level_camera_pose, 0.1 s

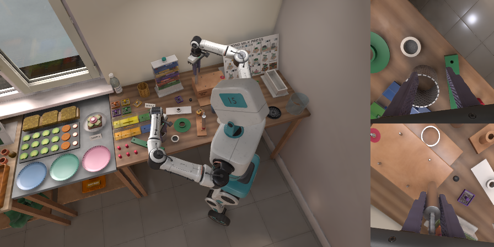R 20 1160 1199, 0 100 1, -67 0 -74, 26. L -218 1263 730, 0 100 0, -37 0 -93, 57. Base. Camera 1391, -5 84 54, 100 5 0
R505790550500600501433500426026 L446816433500600500463500407057 B500500500

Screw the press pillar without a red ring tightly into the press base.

R505790550500600501415500448019
